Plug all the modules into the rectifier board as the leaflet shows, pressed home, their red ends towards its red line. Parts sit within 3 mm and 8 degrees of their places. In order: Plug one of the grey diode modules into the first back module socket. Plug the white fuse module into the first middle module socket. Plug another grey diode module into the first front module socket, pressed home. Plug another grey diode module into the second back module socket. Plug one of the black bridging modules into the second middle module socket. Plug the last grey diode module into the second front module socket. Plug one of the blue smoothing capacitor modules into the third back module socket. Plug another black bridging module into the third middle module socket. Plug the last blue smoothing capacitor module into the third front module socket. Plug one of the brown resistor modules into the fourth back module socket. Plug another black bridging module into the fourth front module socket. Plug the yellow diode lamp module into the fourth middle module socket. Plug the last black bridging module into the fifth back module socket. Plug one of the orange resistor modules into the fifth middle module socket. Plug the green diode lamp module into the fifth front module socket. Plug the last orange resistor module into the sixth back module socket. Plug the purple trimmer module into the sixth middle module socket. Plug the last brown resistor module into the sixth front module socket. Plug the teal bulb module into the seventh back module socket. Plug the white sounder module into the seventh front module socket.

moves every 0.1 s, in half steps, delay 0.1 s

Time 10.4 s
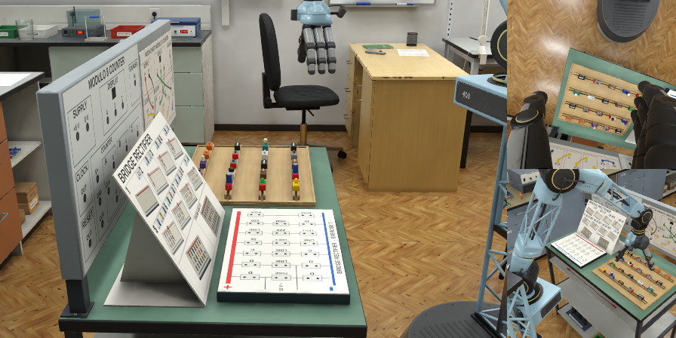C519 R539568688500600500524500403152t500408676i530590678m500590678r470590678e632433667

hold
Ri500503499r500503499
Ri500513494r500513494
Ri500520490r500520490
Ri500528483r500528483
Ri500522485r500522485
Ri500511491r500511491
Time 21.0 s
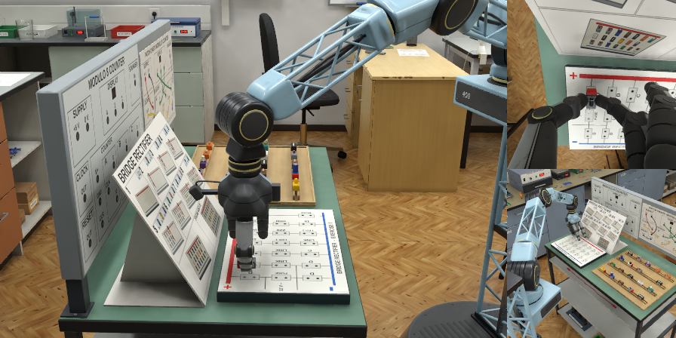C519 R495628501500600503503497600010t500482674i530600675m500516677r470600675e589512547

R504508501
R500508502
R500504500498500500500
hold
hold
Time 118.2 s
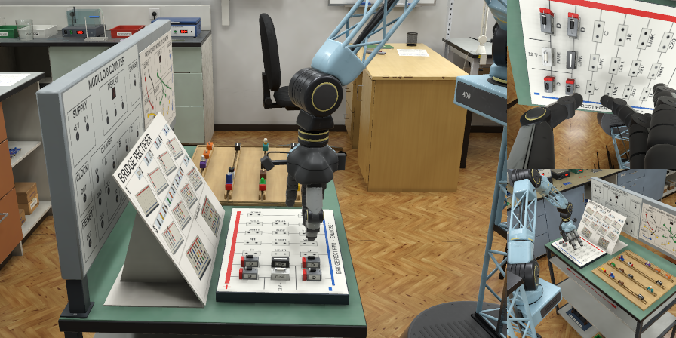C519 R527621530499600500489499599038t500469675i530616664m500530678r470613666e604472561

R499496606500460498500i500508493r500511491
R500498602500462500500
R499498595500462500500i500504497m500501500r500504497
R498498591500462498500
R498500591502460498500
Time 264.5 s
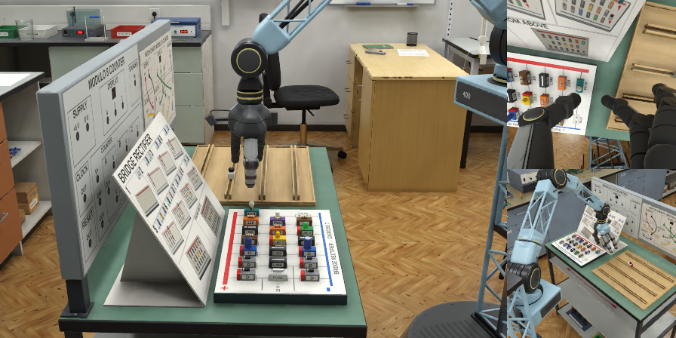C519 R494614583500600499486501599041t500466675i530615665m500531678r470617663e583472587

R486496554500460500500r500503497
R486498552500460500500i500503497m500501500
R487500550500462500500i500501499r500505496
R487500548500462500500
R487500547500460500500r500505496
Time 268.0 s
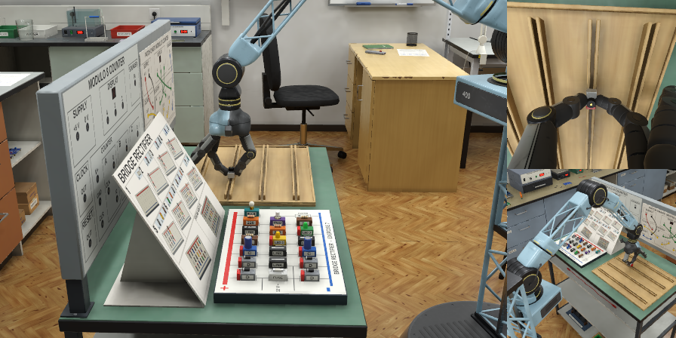C519 R480634637500600500400500505011t500482674i530617664m500516676r470618662e563485632

Rt500534481i500493505r500492506
Ri500494504r500492505
R500496500i500495504r500492505
R500482500i500494504r500492505
R503464496r500492505
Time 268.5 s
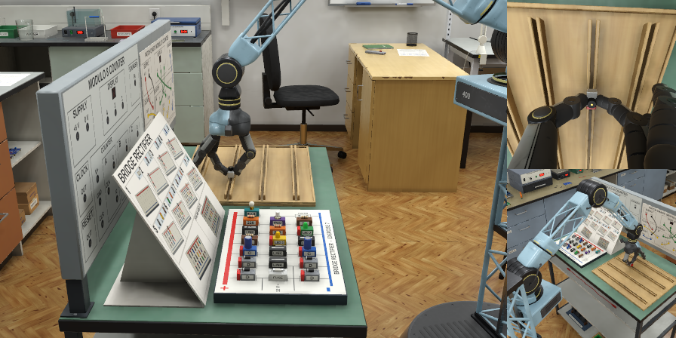C519 R480633637500600500400500505010t500482674i530608670m500516676r470606670e564484632

R516450477502492500500r500492505
R530446457502484500500r500492504
R541456442500474500500
R543474441500466500500
R541488444500462500500r500498501
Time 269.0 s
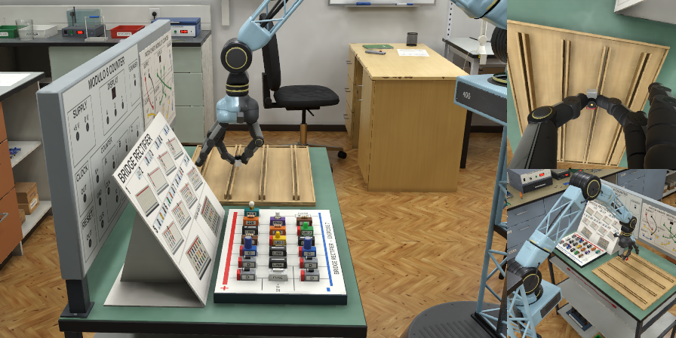C519 R488622626499600500401499488010t500482674i530605672m500516676r470596676e572473628

R538492446500462500500
R538494450500462500500
R535498452500462500500
R533500453498462500500
R533500453498462500500
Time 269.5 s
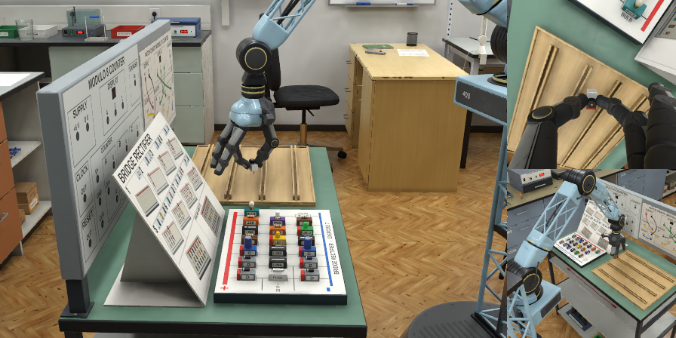C519 R498621613498600500411498454010t500482674i530605672m500516676r470595676e576467626

R532498457498462500500
R533498455500462500500
R532500457500462500500
R531500455498462500500
R532500457498462500500
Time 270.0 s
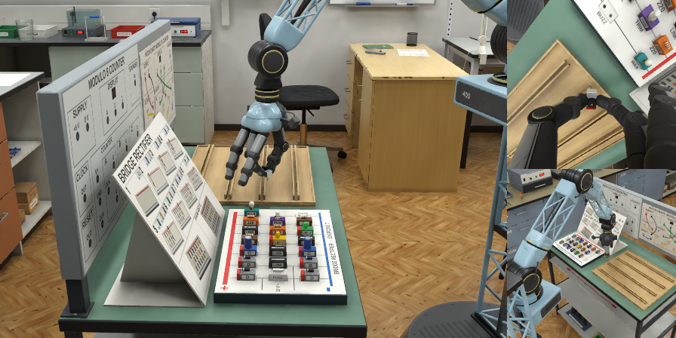C519 R506621601498600499433498426010t500482674i530605672m500516676r470595676e579464625

R533500455498462500500
R533500453500462500500
R533500453500462500500
R535502452498462500500
R536504450498462500500
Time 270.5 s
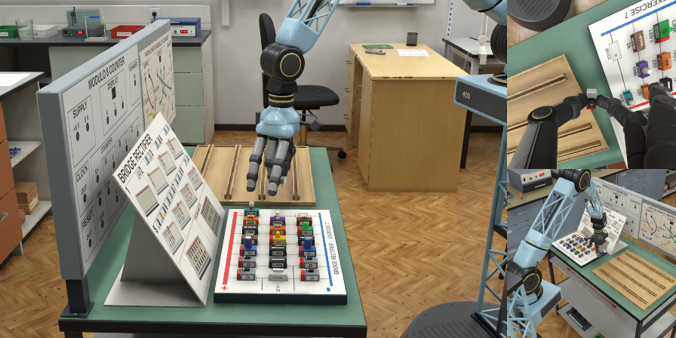C519 R515621589498600498462497407010t500482674i530605672m500516676r470595676e581462623

R538506446498462500500
R541510444498464500500
R543520441498466500500
R541530442498472500500
R530536459500484500500
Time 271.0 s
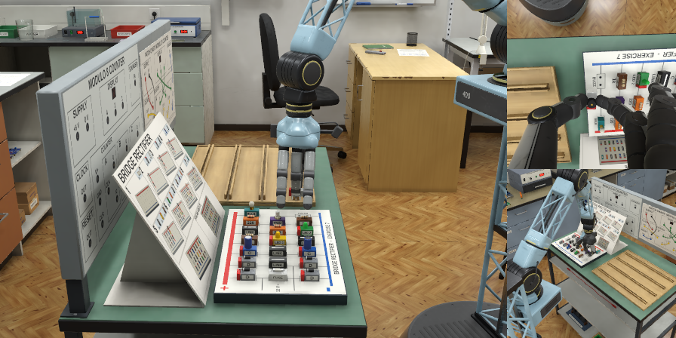C519 R525625574499600496493496400010t500482674i530605672m500516676r470595676e580464618

R514536480500494500500
R505522497
R500508502
hold
hold
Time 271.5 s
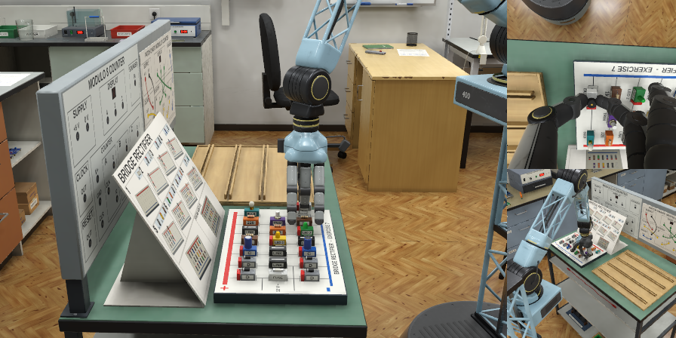C519 R527630572499600496496496400010t500482674i530605672m500516676r470595676e578466615

R500502498
R500504498502500500500
R500508498
R500516500
R500524502
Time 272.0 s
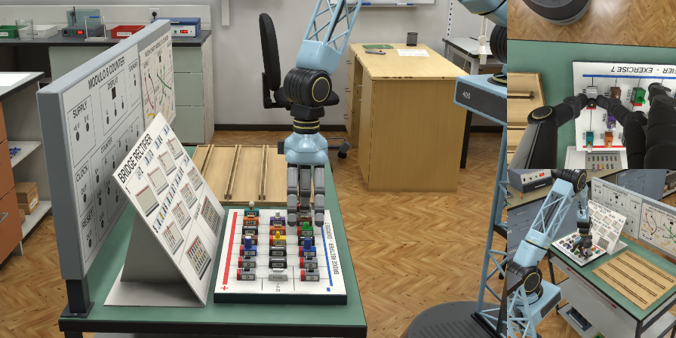C519 R527632571499600497496497400010t500482674i530605672m500516676r470595676e578467614

R500530502
R500536500
R502538500
R502532500
hold
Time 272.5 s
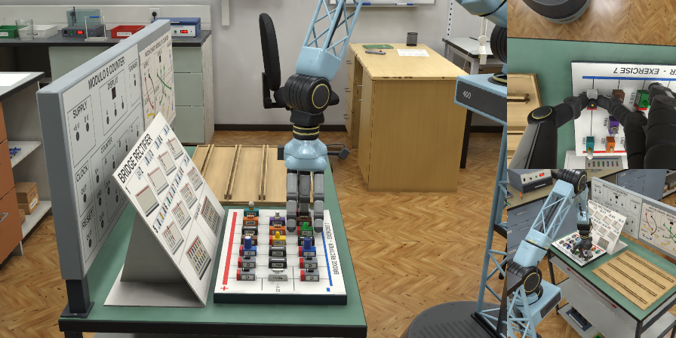C519 R527635571499600497496497400010t500484673i530605672m500517676r470595676e576469613

R502516500
R504502501
R504498503
hold
hold
R504498503t500517493m500472487
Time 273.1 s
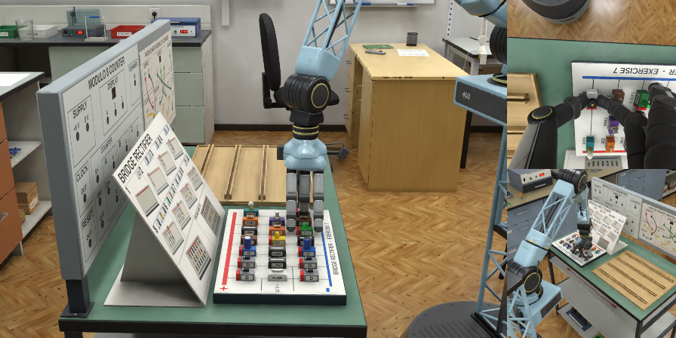C519 R527634571499600497496496400010t500483673i530605672m500517676r470595676e577469613

Rt500501500m500499500
R504496501t500499500m500500501
R502494500m500500499
R502484498t500500499m500499499
R502468500t500499499m500499499
R504446501t500495500i500501499m500504500r500502499
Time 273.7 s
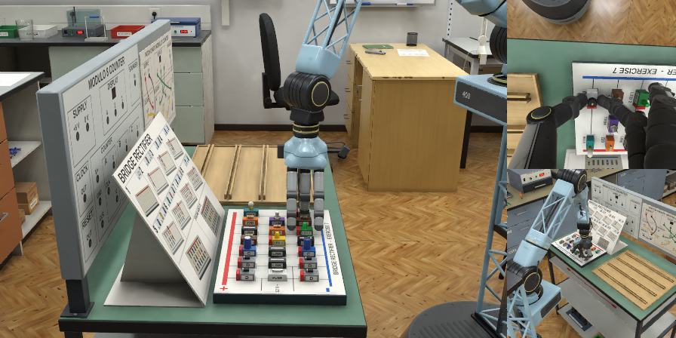C519 R527632571499600497496497400015t500481674i530605672m500519677r470595676e578467614

R506426499t500489501i500510493m500509501r500515492
R514412499t500486502i500515489m500513501r500520488
R520406500t500485502m500514501r500520487
R526410501t500485501i500511491m500514500r500516489
R526420501t500486500m500513500r500511492
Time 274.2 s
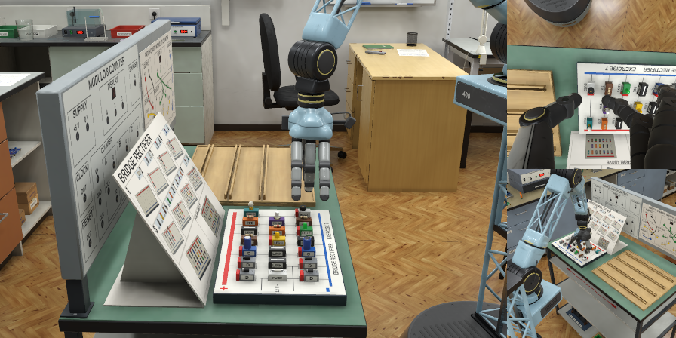C519 R531611571499600497496497400043t500466676i530618663m500533678r470615664e592452619

R520442502t500488500i500505496m500510500r500506495
R514460501r500503498
R506482499i500501499
hold
R500500500m500501500
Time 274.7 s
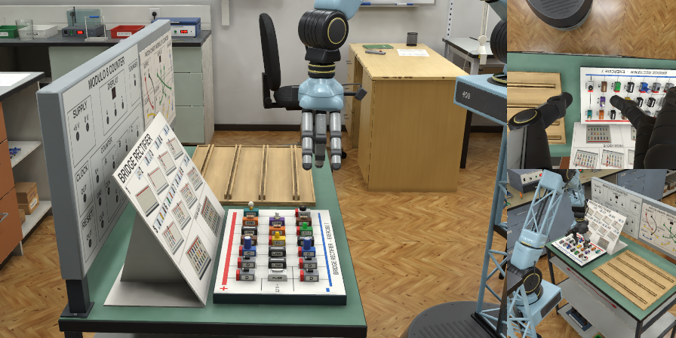C519 R535599571499600497496497400068t500453676i530624658m500545678r470623658e598447621

Ri500503497
hold
hold
hold
hold
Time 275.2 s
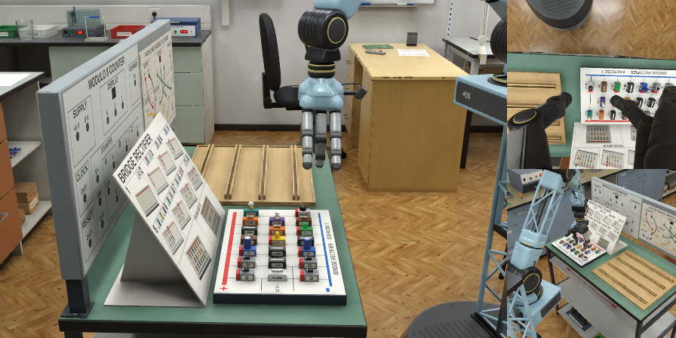C519 R535599571499600497496497400069t500453676i530622659m500545678r470624657e598447622

R500500500
hold
hold
hold
hold
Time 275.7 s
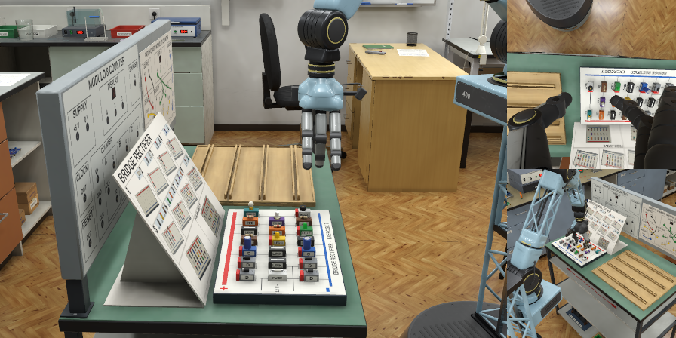C519 R535600571499600497496497400069t500453676i530622659m500545678r470624657e598447622

done
